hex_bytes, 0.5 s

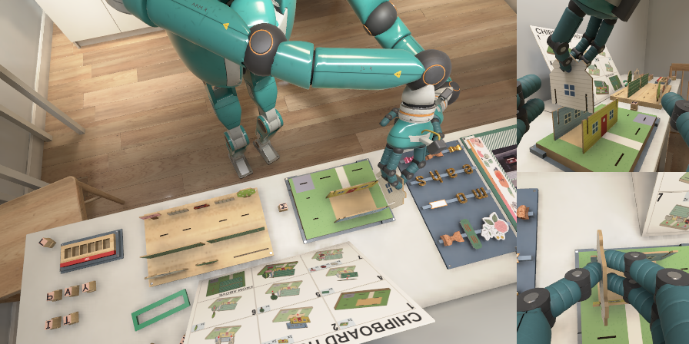R 303 551 188, 5 79 -61, -98 -9 -20, 0, tips 0 -7 145, 12 8 146, -12 7 146. L 357 575 315, -71 -18 -68, -70 4 71, 105, tips 0 61 146, 12 -61 146, -12 -60 146. Base. Camera 1524, -3 93 36, 100 3 0

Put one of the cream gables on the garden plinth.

7357E390D7FD81C803FFF8008008008008008008008008008008008008008008002AC800800800800800800800800800800800800
